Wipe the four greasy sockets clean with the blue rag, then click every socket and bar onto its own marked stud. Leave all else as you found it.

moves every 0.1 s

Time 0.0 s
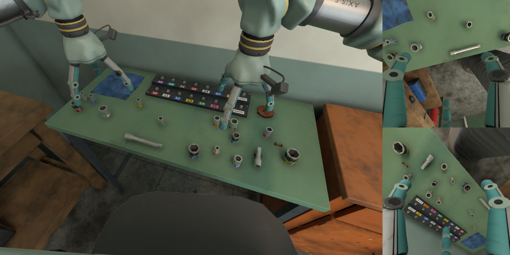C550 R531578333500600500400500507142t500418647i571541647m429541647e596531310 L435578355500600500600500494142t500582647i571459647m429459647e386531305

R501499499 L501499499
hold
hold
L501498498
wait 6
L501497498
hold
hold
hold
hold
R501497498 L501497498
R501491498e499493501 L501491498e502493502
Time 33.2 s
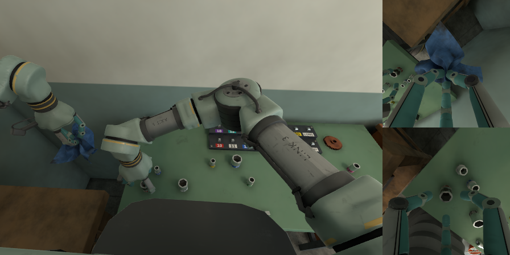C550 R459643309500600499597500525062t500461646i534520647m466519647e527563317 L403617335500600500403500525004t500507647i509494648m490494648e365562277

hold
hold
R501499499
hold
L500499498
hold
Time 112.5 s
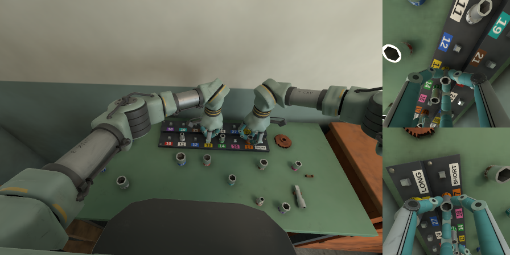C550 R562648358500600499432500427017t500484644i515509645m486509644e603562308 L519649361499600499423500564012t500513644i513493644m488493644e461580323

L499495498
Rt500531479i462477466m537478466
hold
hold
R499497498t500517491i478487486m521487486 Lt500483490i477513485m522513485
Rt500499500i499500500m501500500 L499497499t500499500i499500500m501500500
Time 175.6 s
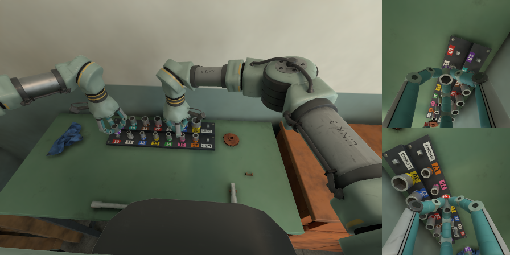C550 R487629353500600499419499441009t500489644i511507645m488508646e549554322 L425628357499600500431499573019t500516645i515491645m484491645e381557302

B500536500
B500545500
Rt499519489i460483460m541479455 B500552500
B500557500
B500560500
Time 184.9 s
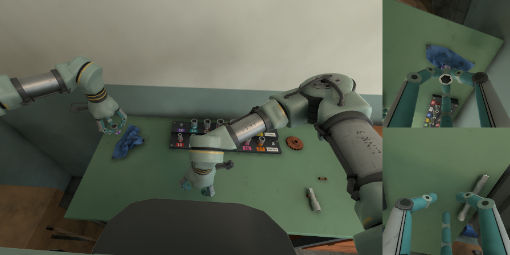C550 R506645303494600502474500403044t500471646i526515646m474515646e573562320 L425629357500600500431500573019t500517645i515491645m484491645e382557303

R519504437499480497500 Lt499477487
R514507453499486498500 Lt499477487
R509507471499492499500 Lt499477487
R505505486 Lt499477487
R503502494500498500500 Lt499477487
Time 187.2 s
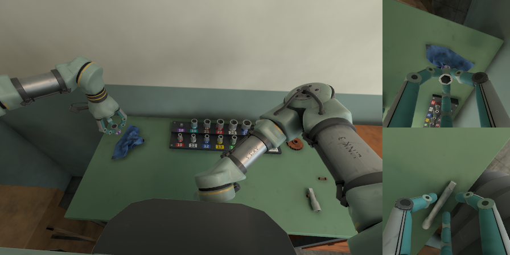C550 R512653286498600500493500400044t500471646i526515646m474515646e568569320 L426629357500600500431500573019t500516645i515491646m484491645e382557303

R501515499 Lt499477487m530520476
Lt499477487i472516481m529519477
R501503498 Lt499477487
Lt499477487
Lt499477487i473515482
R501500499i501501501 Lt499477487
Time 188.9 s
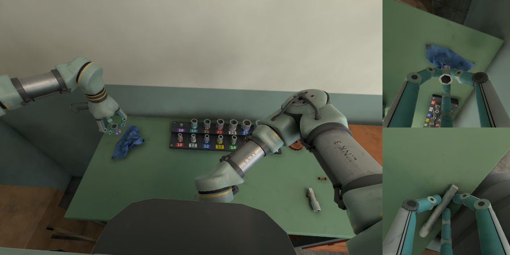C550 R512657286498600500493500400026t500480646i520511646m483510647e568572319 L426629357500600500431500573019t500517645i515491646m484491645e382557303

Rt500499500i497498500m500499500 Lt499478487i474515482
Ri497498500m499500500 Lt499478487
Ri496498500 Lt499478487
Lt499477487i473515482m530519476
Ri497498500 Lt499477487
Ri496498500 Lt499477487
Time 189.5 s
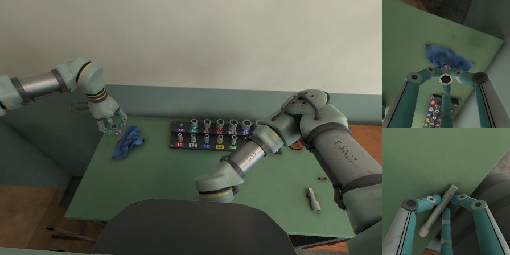C550 R512657286498600500493500400023t500479646i516509646m483510647e568572319 L426629357500600500431500573019t500517645i515491646m484491645e382557303

Lt499477487m529519477
Ri496498500 Lt499477487
Ri496498500 Lt499477487
Ri496498500 Lt499477487i474515482
Ri496497500 Lt498478487
Rt500508497i491494495m510494495 Lt498478487
Rt500524488i474484480m529483480 Lt498477487m530519477
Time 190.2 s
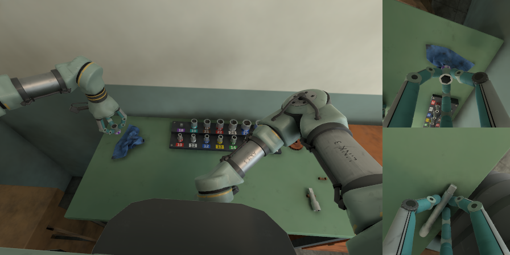C550 R512657286498600500493500400015t500479646i509507646m487508645e568572319 L425629357500600500431500573019t500517645i515491646m484491645e382557303

Rt500536475i463477460m540477461 Lt498477487m530519476
Rt500538472i465476459m535478463 Lt498477487i473515482
Ri466477459m533479463 Lt498477487m530519477
Rt500537473i466477461m533479465 Lt498477487m529519477
Lt498477487i474515482
Lt498477487
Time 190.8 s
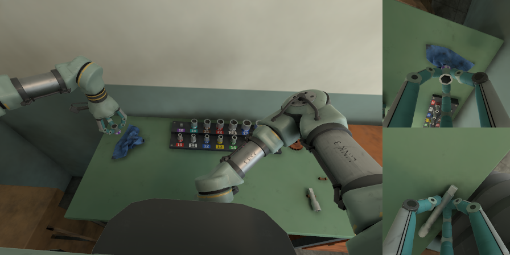C550 R512657286498600500493500400006t500481645i504506642m494505641e568572319 L426629357500600500431500573019t500517645i515491646m484491645e382557303

Lt498478487
Lt498478487
Lt498477487m530519477
Lt498477487m530519476
Lt498477487i473515482
Lt498477487m530519477
Lt498477487m529519477
Lt498477487i474515482
Lt498477487
Lt498478487
Lt498478487
R501498499e499496501 Lt498477487m530519477
R501490499 Lt498477487m530519476
R502480500500499500500 Lt498477487
R506465505500490500500 Lt498477487m530519477
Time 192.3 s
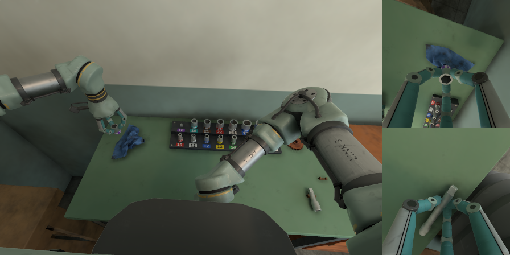C550 R512655286498600500493500400006t500481645i504506642m494505641e568570319 L426629357500600500431500573019t500517645i515491646m484491645e382557303

R513454512501479500500 Lt498477487
R522452522501462500500e522432503 Lt498477487m529519477
R530457529501449500500e527425496 Lt498477487
R535463535501440499500e530422491 Lt498477487
R537467537501437499500e528427485 Lt498477487
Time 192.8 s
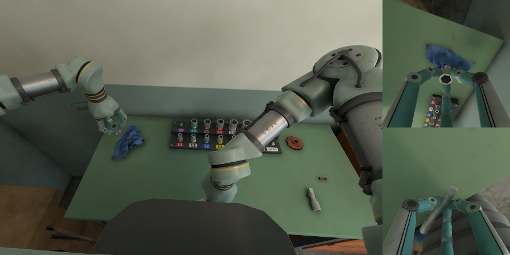C550 R520639295499600500542501409006t500481645i504506642m494505641e576545320 L426628357500600500431500573019t500517645i515491646m484491645e382557303

R536468537500437499500e527431482 Lt498477487
R535469536500438500500e524438478 Lt498477487
R533470534500440500500e521445477 Lt498477487
R532471533500443500500e519452477 Lt498477487
R534472534502444500500e525464476 Lt498477487
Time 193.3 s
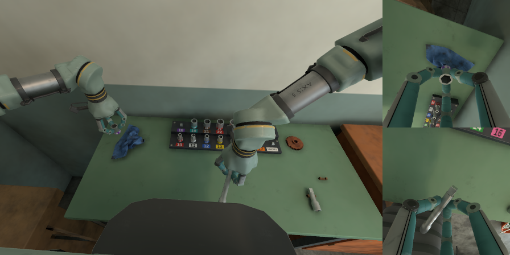C550 R534627309500600500596500472006t500481645i504506642m494505641e585520312 L425629357500600500431500573019t500517645i515491646m484491645e382557302

R538471538506444500500e543483473 Lt498477487
R544475543514451501500e563503468 Lt498477487
R550483546526466503500e576519461 Lt498477487
R553492548536482508500e586538452 Lt498477487
R553498548542492512500e589562442 Lt498477487
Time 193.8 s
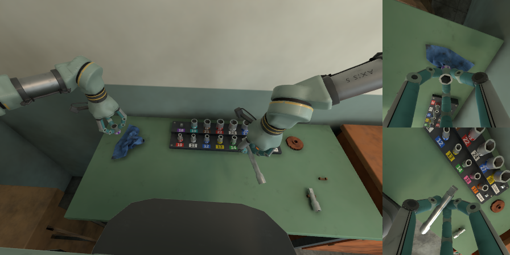C550 R551619328493597521595500530006t500481645i504506642m494505641e609520298 L425629357500600500431500573019t500517645i515491646m484491645e382557302

R550500546543498514500e585579434 Lt498477487
R540499536535500510500e563570443 Lt498477487
R529498523524501507500e536546460 Lt498477487
R516498513514500504500e517528477 Lt498477487
R508498509510500503500e511523484 Lt498477487
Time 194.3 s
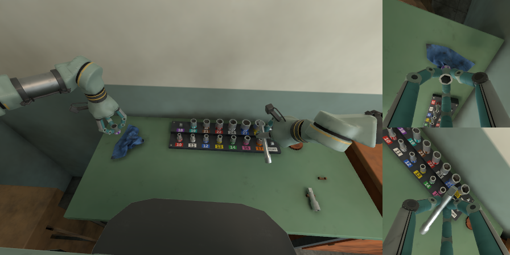C550 R565619343480577560595500532006t500481645i504506642m494505641e632543277 L425628357500600500431500573019t500517645i515491646m484491645e381557303

R506499508508500503500i467477460m533479464e511530484 Lt498477487
R504499508508499503500e510540481 Lt498477487e502501502
R507499508508500503500e512549475 Lt498477487
R509499507508500503500e509553473 Lt498477487
R511499507508500503500e505555472 Lt498477487
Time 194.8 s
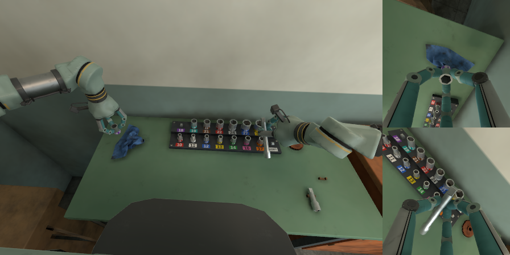C550 R567619347477569568595500532006t500481645i504506642m494505641e637558269 L425629357500600500431500573019t500517645i515491646m484491645e382557303

R512498508509500502500e502552472 Lt498477487
R510497508509500502500e499548475 Lt498477487
R511498508509501502500e497545476 Lt498477487
R512498510510501503500e494545476 Lt498477487
R515499513512501504500e491548473 Lt498477487
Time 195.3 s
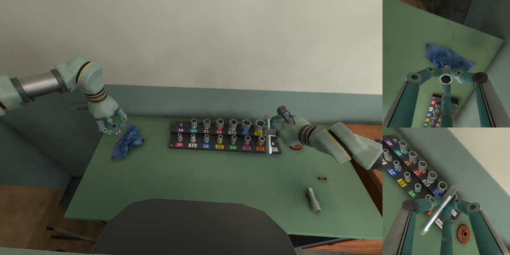C550 R572619351475560576595499532006t500481645i504506642m494505641e637577258 L425629357500600500431500573019t500517645i515491646m484491645e382557303

R519499516515501505500e489545473 Lt498477487
R521499518517500506500e489540475 Lt498477487
R522499518517500506500e489534479 Lt498477487
R521499519517500506500e487532484 Lt498477487
R523500523521500507500e482537487 Lt498477487
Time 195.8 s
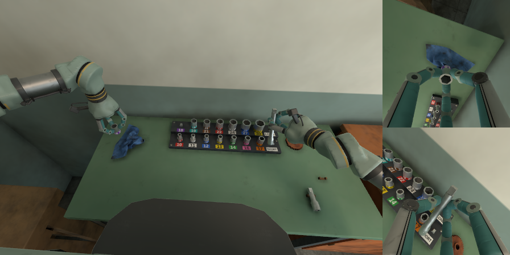C550 R580619360470539587595500532006t500481645i504506642m494505641e632595246 L425628358500600500431500573019t500517645i515491646m484491645e381557303

R530501531527501508500e475542492 Lt498477487
R533503533530501509500e473541500 Lt498477487
R529505528526501508500e477530507 Lt498477487
R520506518518500506500e484517511 Lt498477487
R510503508510500503500e491508509 Lt498477487
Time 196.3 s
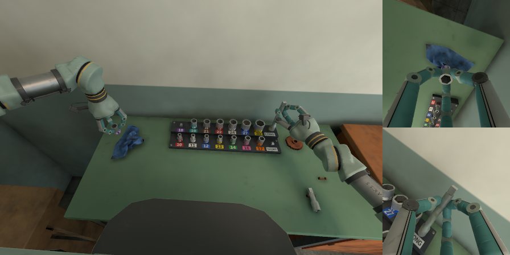C550 R590620371468507595595499532006t500481645i504506642m494505641e625606246 L425629358500600500431500573019t500517645i515491646m484491645e381557303

Re496503506 Lt498477487
R500498499 Lt498477487
Lt498477487
Lt498477487
Lt498477487
Lt498477487
R499498499 Lt498477487
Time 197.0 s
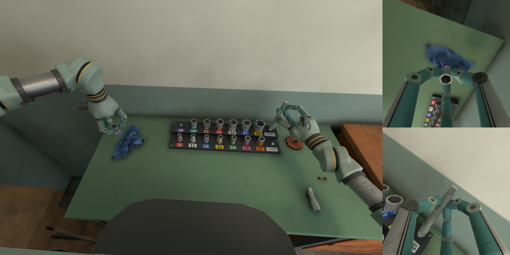C550 R592621372469503595595499531006t500481645i504506642m494505641e624607247 L425629357500600500431500573019t500517645i515491646m484491645e381557303

R498497499 Lt498477487
Lt498477487
Lt498477487
Lt498477487
Lt498477487
Lt498477487
Lt498477487
R499500499501500500500 Lt498477487i474514483
R498504499502500499500 Lt498477487
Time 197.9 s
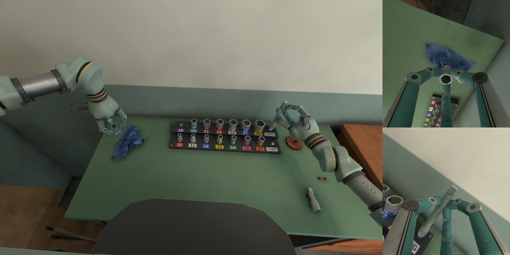C550 R591620372469503595595499532006t500481645i504506642m494505641e624607247 L425629357500600500431500573019t500517645i515491646m484491645e381557303

R498507500 Lt498477487
R499509499e498501506 Lt498478487
R499509499 Lt498478487m529519478
R500510499 Lt498477487m529519477
R499511499 Lt498477487i474515482m530519476
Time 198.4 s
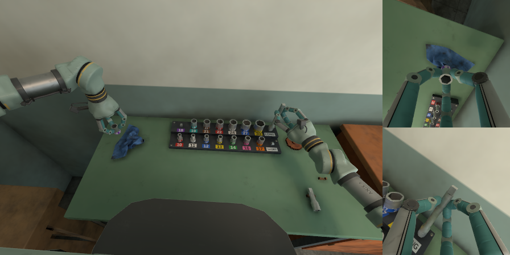C550 R591624372468501595595497532006t500481645i504506642m494505641e623608248 L425629357500600500431500573019t500517645i515491646m484491645e381557303

R500512499 Lt498477487m530519477
R500512498 Lt498477487m529519477
R500515498 Lt498477487
R500515498e500499505 Lt498477487
Re500499504 Lt498477487i474515483
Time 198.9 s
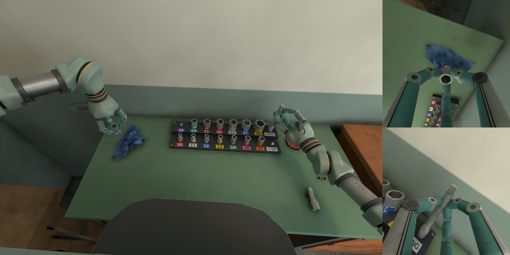C550 R591626373468499595595497532006t500481645i504506642m495505641e623608251 L425629358500600501431500573019t500517645i515491646m484491645e382558304

R500510499 Lt498477487
R500504498 Lt498477487
R500499498 Lt498478487m529519478
R500496498 Lt498478487
R500495498 Lt498478487
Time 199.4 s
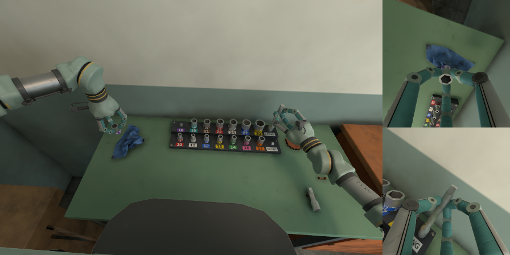C550 R591626373468501595595498532006t500481645i504505642m495505641e623608249 L425629358500600500431500573019t500517645i515491646m484491645e382557304

Lt498478487m529519477
Lt498477487
Lt498477487
Lt498477487
Lt498478487
Rt500526485i475483477m524485479 Lt498478487m529519478
R499497500t500507497i493495496m507496496 Lt498478487
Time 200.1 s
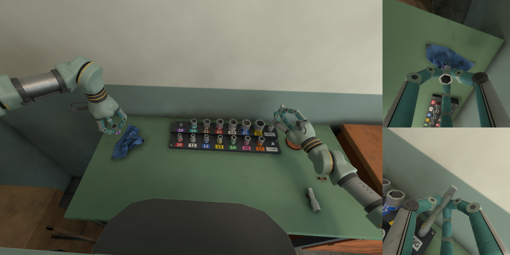C550 R591625372468502595595498532007t500480645i504506642m494505642e623607248 L425628357500600500431500573019t500517645i515491646m484491645e381557303

Rt500499500i501500500m499500500 Lt498477487m530519477
Rt500498500i502501500m499501500 Lt498477487
Rt500498500i503501500m498501500 Lt498478487m529519477
Rt500496499i506503500m495503500 Lt498478487m528519478
Rt500489500i518508502m486507503 Lt498478488m529519478
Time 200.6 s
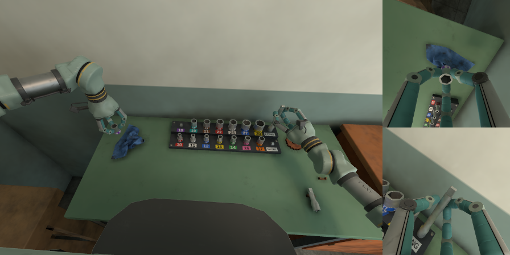C550 R591625372469501595595497531016t500476645i508508643m490508642e623607249 L425629358500600500431500573019t500517645i515491646m484491645e382557303

Ri522509503m481509504 Lt498478487m530519476
Rt500495501i517506503m486506504 Lt498478487m529519477
Rt500501501i507502502m493503502 Lt498478487
Lt498477487
Lt498477487
